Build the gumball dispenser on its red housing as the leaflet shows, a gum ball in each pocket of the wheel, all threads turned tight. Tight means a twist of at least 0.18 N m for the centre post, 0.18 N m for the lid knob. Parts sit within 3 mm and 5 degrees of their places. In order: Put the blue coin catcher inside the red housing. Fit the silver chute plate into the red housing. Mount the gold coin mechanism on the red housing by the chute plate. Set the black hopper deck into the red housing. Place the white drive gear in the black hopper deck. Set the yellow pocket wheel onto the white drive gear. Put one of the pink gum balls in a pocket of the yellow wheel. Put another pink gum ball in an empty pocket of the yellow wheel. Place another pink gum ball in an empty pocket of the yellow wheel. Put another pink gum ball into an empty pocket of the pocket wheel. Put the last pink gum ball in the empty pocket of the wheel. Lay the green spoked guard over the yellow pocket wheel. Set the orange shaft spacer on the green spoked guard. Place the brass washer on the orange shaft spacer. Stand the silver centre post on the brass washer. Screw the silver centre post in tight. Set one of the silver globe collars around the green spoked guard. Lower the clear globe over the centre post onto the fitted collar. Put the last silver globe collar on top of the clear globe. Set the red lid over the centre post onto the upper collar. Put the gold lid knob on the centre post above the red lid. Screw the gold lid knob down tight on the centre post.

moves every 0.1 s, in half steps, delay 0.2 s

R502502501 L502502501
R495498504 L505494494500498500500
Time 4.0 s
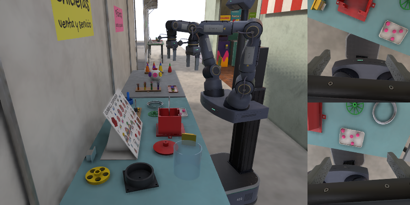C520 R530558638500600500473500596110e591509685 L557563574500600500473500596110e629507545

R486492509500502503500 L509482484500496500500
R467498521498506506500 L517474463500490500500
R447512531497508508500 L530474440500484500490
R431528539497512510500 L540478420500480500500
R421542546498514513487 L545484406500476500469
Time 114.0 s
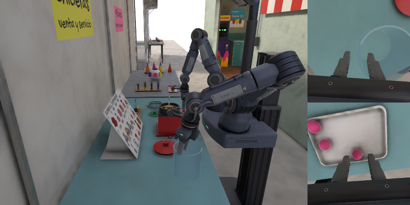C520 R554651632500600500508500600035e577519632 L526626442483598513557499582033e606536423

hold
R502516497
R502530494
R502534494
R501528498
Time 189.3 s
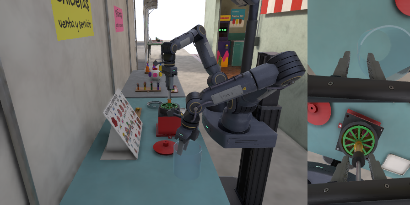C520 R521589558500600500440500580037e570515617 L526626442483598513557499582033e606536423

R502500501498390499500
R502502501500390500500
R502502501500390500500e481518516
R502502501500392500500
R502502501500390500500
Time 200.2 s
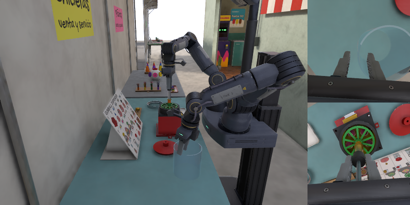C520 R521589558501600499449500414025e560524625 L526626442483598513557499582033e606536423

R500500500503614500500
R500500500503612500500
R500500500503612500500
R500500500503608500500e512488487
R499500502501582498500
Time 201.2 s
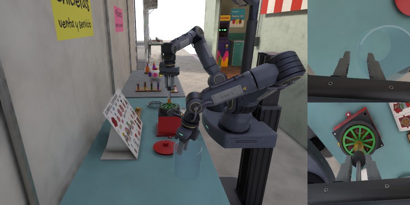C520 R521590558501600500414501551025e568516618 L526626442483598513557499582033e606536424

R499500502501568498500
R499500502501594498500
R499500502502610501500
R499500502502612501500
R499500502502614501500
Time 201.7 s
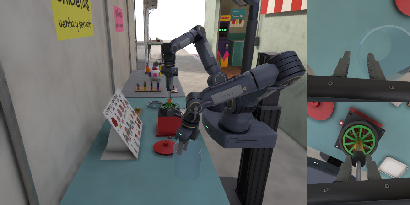C520 R521590558501600500465501594025e571514615 L526626442483598513557499582033e606536424

R499498502503612500500
R499498502503614500500e504496491
R499498502503614500500
R499498502502612501500
R499498502503612500500
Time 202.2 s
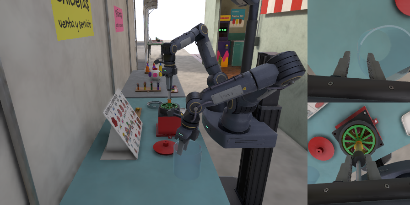C520 R521590558501600499563500578025e573512612 L526626442483598513557499582033e606536424

R499498502503612500500
R499498502503614500500
R499498502503614500500
R499498502503604500512
R499498502503566500500
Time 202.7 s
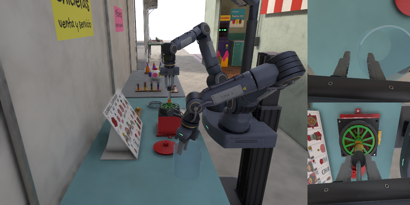C520 R521590558501600500599499486025e576510609 L526626442483598513557499582033e606536424

hold
R500500503500504500500
hold
hold
hold
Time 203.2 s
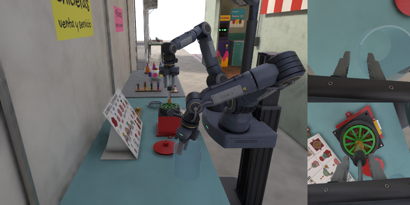C520 R521589558500600500590499457037e577510608 L526626442483598513557499582033e606536424

hold
R502502501500484500500
R502502501500464500500
R502504501500434500500
R502504501500408500500e489506512
R502502501500394500500
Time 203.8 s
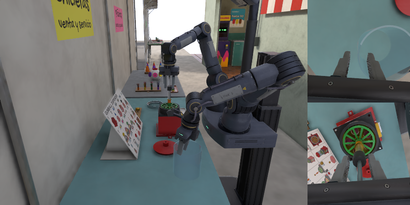C520 R521590558501600500598499482037e576510609 L526626442483598513557499582033e606536424

R502500501500394500500
R501500498498392499500
R500502500498392499500
R500502503500394500500
R503502502500394500500
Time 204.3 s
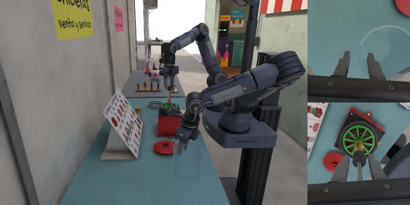C520 R521589558501600500570499571037e573511612 L526626442483598513557499582033e606536423

R502502501500394500500e488508516
R500502500498392499500
R502502501498394499500
R502502501499394502500
R502502501499390502500
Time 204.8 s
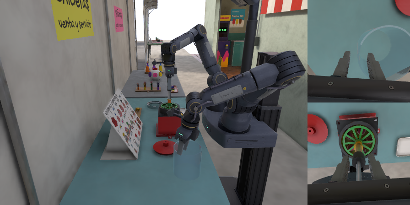C520 R521589558501600500481500598037e570513615 L526626442483598513557499582033e606535423

R502502501500390500500
R502502501500392500500
R502502501500392500500e483516517
R502502501500394500500
R500502500498394499500
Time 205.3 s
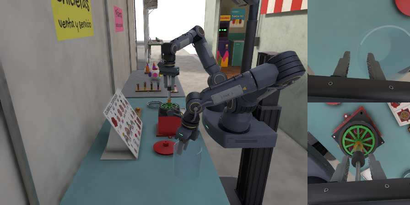C520 R521590558500600500408500538037e568516618 L526626442483598513557499582033e606536423

R500500500498394499500
R502502501500392500500
R502502501500390500500e480520517
R503502500500394500500
R502502501498394499500
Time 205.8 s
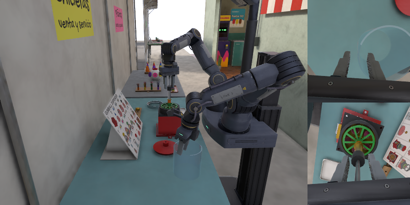C520 R521589558501600500417501444037e563521623 L526626442483598513557499582033e606536423

R502502501497394500500e476526519
R502502501497392500500
R502502501500400500500
R502502501500436500500
hold
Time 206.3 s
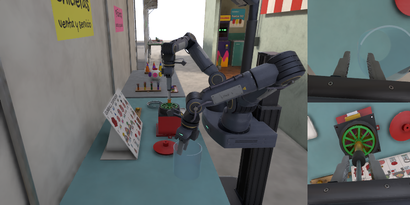C520 R521589558501600500498500400037e556527627 L526626442483598513557499582033e606536423

R502502501500496500500
R501502498500500500463
hold
R502502501
hold
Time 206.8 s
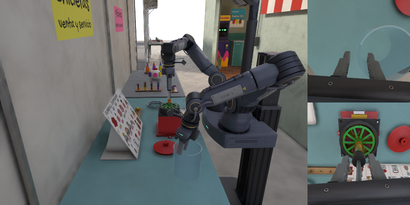C520 R521590558501600500509500400034e555528627 L526626442483598513557499582033e606536423

hold
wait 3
R502500501500544500500
R502500501502588501500
R502500501502608501500e525472483
R502500501502606501500
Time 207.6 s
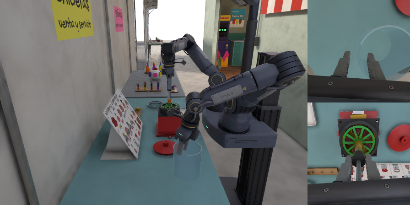C520 R521590558501600500488500401025e558525626 L526626442483598513557499582033e606536423

R502500501502608501500
R502500501503608500500
R500500500503608500500
R500500500503608500500
R500500500503608500500e514488485
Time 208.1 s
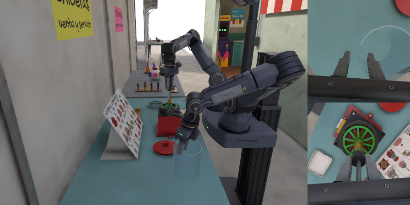C520 R521590558501600500411500454025e564519622 L526626442483598513557499582033e606535423

R500500500501608498500
R500500500500608500500
R498500499500602500500
R498500499500582500500
R498500499500562500500
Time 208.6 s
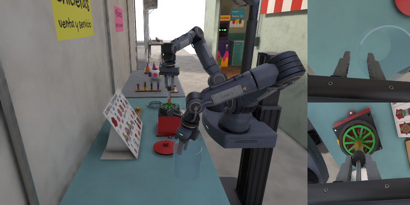C520 R521590558501600500412501548025e569515618 L526626442483598513557499582033e606536424

R497500500500548500500
R497500500501546498500
R497500500501546498500
R497500500500546500500
R497500500502546501500
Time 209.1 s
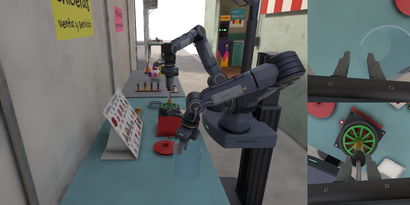C520 R521590558501600500450501586025e570514616 L526626442483598513557499582033e606536424

R497500500502546501500
R497500500502546501500
R497500500502546501500
R497500500502546501500
R497500500502546501500
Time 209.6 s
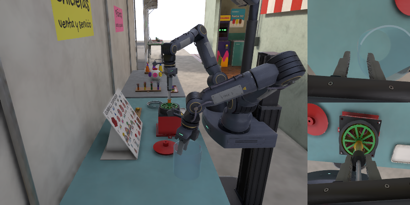C520 R521590558501600500490500599025e572513614 L526626442483598513557499582033e606536424

R496500502502544501500e500500500
R496500502502544501500
R496500502502546501500
R496500502502548501500
R498500503502546501500
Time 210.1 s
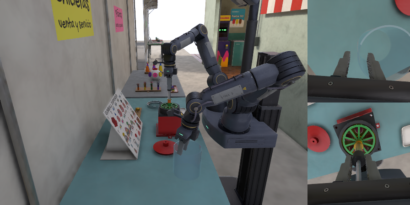C520 R521590558501600499531500595025e573512613 L526626442483598513557499582033e606536424

R498500503503546500500
R498498503503546500500
R498498503503546500500
R498498503502546501500
R498498503503546500500
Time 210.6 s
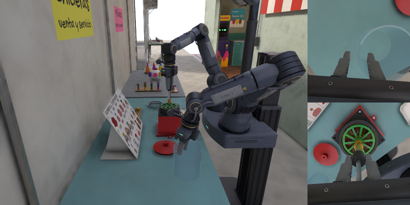C520 R521590558501600499568500574025e574512612 L526626442483598513557499582033e606536424

R498498503503548500500
R502502501499482502500
hold
hold
hold
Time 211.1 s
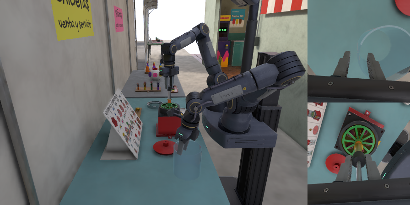C520 R521590558501600499578500563025e574511611 L526626442483598513557499582033e606536424

hold
R503502500500510500500
R503502500500520500500
R503502500500526500500
R503502500500526500500
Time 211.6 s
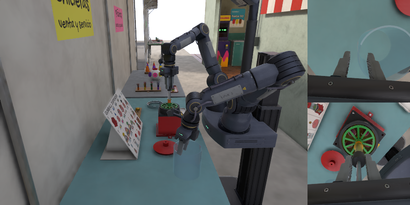C520 R521590558501600499581500559025e574511611 L526626442483598513557499582033e606536424

R503502500500518500500
hold
hold
R503502500498504499512
hold
R503502500500502500500
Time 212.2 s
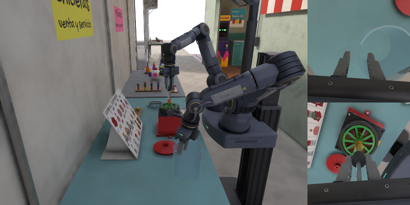C520 R521590558501600499587500550025e575511611 L526626442483598513557499582033e606536424

hold
hold
hold
R502498501
R502484501
R500464500
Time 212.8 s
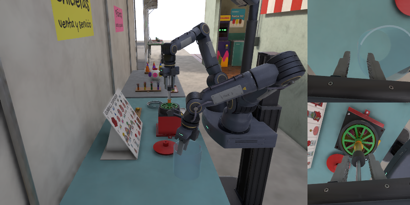C520 R521590558501600499587500549037e575511611 L526626442483598513557499582033e606536424

R502444501
R502430501
R502426501
R500434503
R494450511
